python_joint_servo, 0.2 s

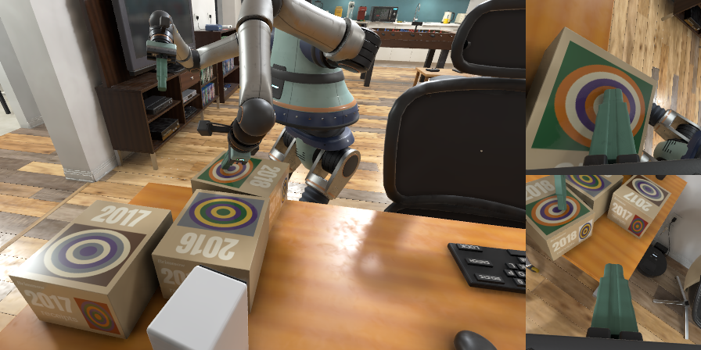R joints 60 40 -41 108 -96 74 -23, 490 -69 1000, 32 69 -65, 95 -28 17, 0. L joints 115 -15 141 96 81 86 -91, 436 197 855, -3 -66 -75, -40 -68 62, 0. Torso joints 275. Camera 710 755 1203, -49 -70 -52, -83 56 2
right.servo_j([1.044, 0.694, -0.710, 1.888, -1.683, 1.295, -0.401])
right.gripper.move(0.000)
left.servo_j([2.010, -0.255, 2.455, 1.674, 1.407, 1.500, -1.584])
left.gripper.move(0.000)
torso.move(0.275)

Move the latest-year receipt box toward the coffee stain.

right.servo_j([1.047, 0.691, -0.711, 1.884, -1.683, 1.296, -0.401])
left.servo_j([2.002, -0.262, 2.464, 1.666, 1.420, 1.487, -1.578])
left.gripper.move(0.001)
